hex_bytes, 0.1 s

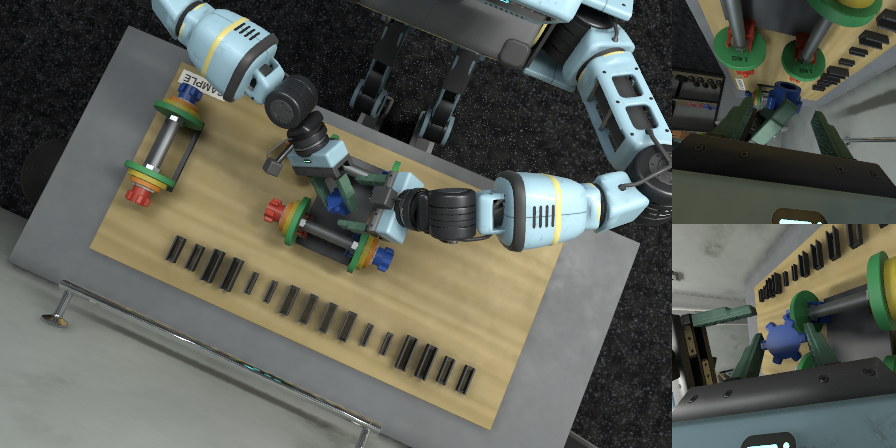R 0 940 152, 38 58 -72, -69 70 19, 53. L 27 911 147, -69 70 20, -36 -10 -93, 78. Base. Camera 1160, -1 99 12, 100 1 0

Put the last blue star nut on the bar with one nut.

8008008008008008009BD8068018867E97F081A4AE800800800
